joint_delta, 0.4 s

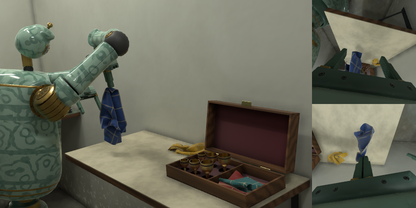R joints 137 13 -97 95 150 -107 96, 451 -7 326, 16 -1 -99, -29 96 -6, 1. L joints 98 71 -86 111 142 -80 -31, 459 236 177, 2 -61 -79, 100 2 0, 90. Torso joints 261. Base. Camera -373 -1504 586, 57 80 -21, 80 -59 -8

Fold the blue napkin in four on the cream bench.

R500500500500500500500499 B500500500
